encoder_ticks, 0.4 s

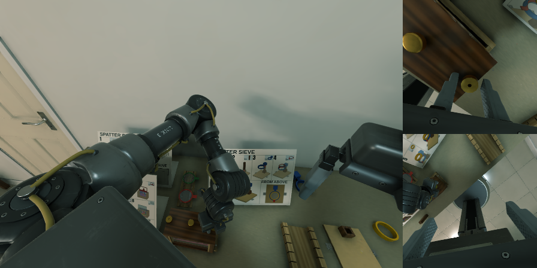R joints 142 16 -86 125 -70 50 -149, 309 -74 567, 0 0 -100, 0 -100 0, 110. L joints 86 10 -121 131 -68 -24 -96, 311 127 144, 0 0 -100, 83 -56 0, 36. Torso joints 874. Base. Head 36 40. Camera 119 49 780, 62 44 -65, 58 -81 0
3658,2227,1074,3471,1252,2616,352,110,3023,2162,673,3544,1274,1780,955,36,874,0,0,2048,2452,2505

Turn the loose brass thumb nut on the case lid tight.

3659,2227,1074,3470,1252,2618,351,110,3025,2161,672,3545,1276,1780,1531,36,874,0,0,2048,2452,2505
